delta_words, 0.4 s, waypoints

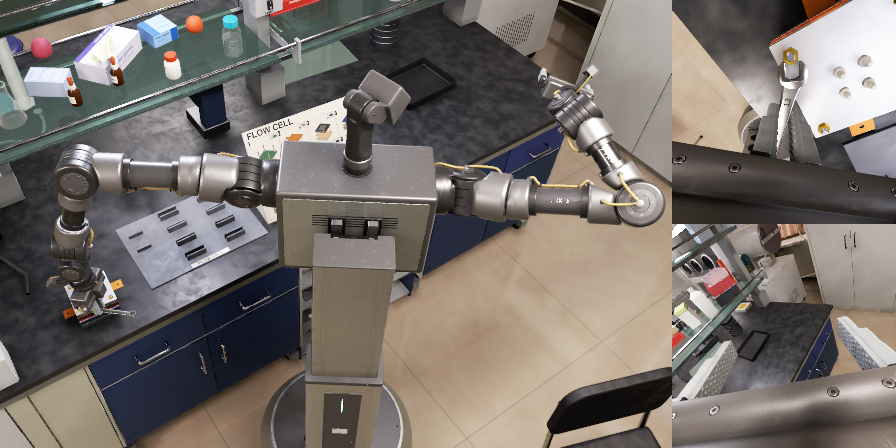R 634 1066 1433, 25 29 92, 94 18 -30, 110. L -617 1621 1069, 7 100 1, 15 -2 99, 13. Base. Camera 1710, 3 76 65, 100 -3 0

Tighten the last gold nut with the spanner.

R right 0 L left 8 near 1 tipaway 0 close 12 B500500500
